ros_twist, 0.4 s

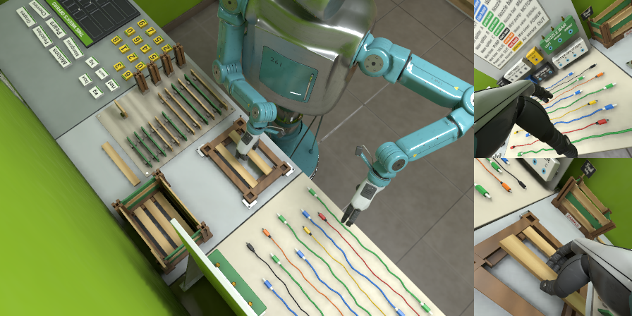R 342 -14 48, -17 6 -98, 92 -34 -18, 25, tips 15 25 125, 24 65 125, 6 65 126. L 407 389 220, 0 0 -100, -100 0 0, 96, tips 15 12 123, 21 -106 124, 4 -106 125. Base. Camera 901 242 1476, -33 -18 -92, -49 87 0

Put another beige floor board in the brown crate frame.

right_twist: {linear: {x: -0.042, y: 0.013, z: -0.020}, angular: {x: 0.03, y: 0.03, z: 0.03}}
right_gripper: {position: 0.010}
right_thumb: {thumb_x: 0.000, thumb_y: 0.000, thumb_z: 0.000}
right_index: {index_x: 0.000, index_y: 0.000, index_z: 0.000}
right_middle: {middle_x: 0.000, middle_y: 0.000, middle_z: 0.000}
left_twist: {linear: {x: 0.000, y: 0.000, z: 0.000}, angular: {x: 0.00, y: 0.00, z: 0.00}}
left_gripper: {position: 0.096}
left_thumb: {thumb_x: 0.000, thumb_y: 0.000, thumb_z: 0.000}
left_index: {index_x: 0.000, index_y: 0.000, index_z: 0.000}
left_middle: {middle_x: 0.000, middle_y: 0.000, middle_z: 0.000}
cmd_vel: {linear: {x: 0.000, y: 0.000}, angular: {z: 0.000}}
